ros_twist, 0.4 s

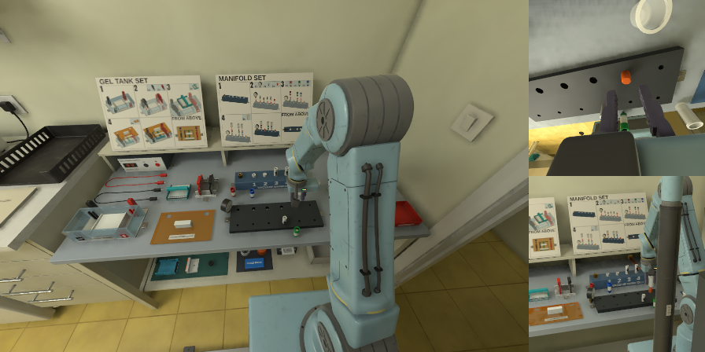R 473 33 72, 0 0 -100, 0 -100 0, 29. Base. Head -4 44. Camera 22 179 636, 72 -5 -70, -7 -100 0

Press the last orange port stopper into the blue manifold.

twist: {linear: {x: -0.002, y: -0.001, z: -0.011}, angular: {x: 0.00, y: 0.00, z: 0.00}}
gripper: {position: 0.029}
cmd_vel: {linear: {x: 0.000, y: 0.000}, angular: {z: 0.000}}
head: {pan: 0.00, tilt: 0.00}
